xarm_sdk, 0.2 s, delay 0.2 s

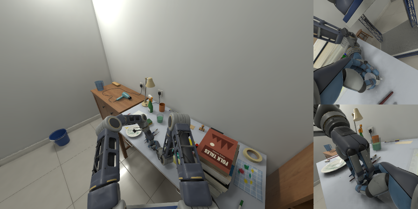R 702 26 16, 36 82 -45, 91 -41 -1, 21, tips 13 23 104, 20 56 105, 5 56 105, -9 36 47. L 703 30 41, 0 0 -100, 75 66 0, 17, tips 15 -25 104, 21 -53 104, 4 -55 105, -9 -36 47. Camera 151 -4 794, 83 -4 -56, -5 -100 0
right.set_servo_cartesian([702.3, 25.7, 16.2, -179.2, -63.0, 65.3])
right.set_gripper_position(220)
right.move_thumb(13.3, 22.5, 104.4)
right.move_index(19.6, 55.7, 105.2)
right.move_middle(4.8, 56.2, 104.6)
right.move_ring(-8.5, 35.8, 46.9)
left.set_servo_cartesian([702.9, 29.7, 41.1, 180.0, -0.1, 131.5])
left.set_gripper_position(174)
left.move_thumb(15.5, -25.1, 103.9)
left.move_index(20.5, -53.5, 104.4)
left.move_middle(4.2, -54.9, 104.7)
left.move_ring(-8.8, -36.0, 46.9)

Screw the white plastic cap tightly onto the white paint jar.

right.set_servo_cartesian([702.1, 25.9, 16.2, -179.0, -63.0, 65.3])
right.set_gripper_position(60)
right.move_thumb(14.4, 44.4, 97.1)
right.move_index(18.3, 44.7, 101.7)
right.move_middle(4.5, 45.3, 100.6)
right.move_ring(-8.5, 35.9, 46.8)
left.set_servo_cartesian([701.8, 30.2, 38.5, 180.1, -0.1, 146.4])
left.set_gripper_position(278)
left.move_thumb(14.8, -18.3, 104.1)
left.move_index(20.6, -59.8, 104.7)
left.move_middle(4.0, -61.0, 104.8)
left.move_ring(-8.8, -35.7, 47.2)
